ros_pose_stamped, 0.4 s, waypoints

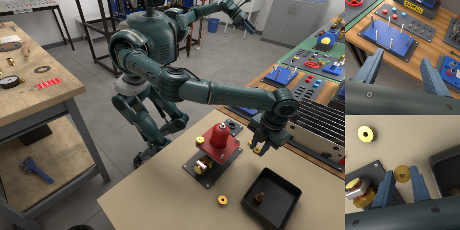R 617 -306 856, 0 1 -100, 84 -54 0, 25. L 464 381 1047, 84 0 -55, 0 -100 -1, 60. Base. Camera 503 -777 1354, -31 67 -67, 90 43 1
right_pose: {position: {x: 0.6169, y: -0.3064, z: 0.8555}, orientation: {x: -0.877, y: -0.481, z: -0.004, w: 0.003}}
right_gripper: {position: 0.0251}
left_pose: {position: {x: 0.4644, y: 0.3814, z: 1.0468}, orientation: {x: -0.880, y: 0.001, z: -0.475, w: 0.003}}
left_gripper: {position: 0.0602}
base: {forward: 0.0000, left: 0.0000, turn_left: 0.000}

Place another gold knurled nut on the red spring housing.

right_pose: {position: {x: 0.5997, y: -0.3134, z: 0.9057}, orientation: {x: -0.595, y: -0.804, z: -0.005, w: 0.000}}
right_gripper: {position: 0.0002}
left_pose: {position: {x: 0.4642, y: 0.3814, z: 1.0469}, orientation: {x: -0.880, y: 0.001, z: -0.475, w: 0.003}}
base: {forward: 0.0000, left: 0.0001, turn_left: 0.000}
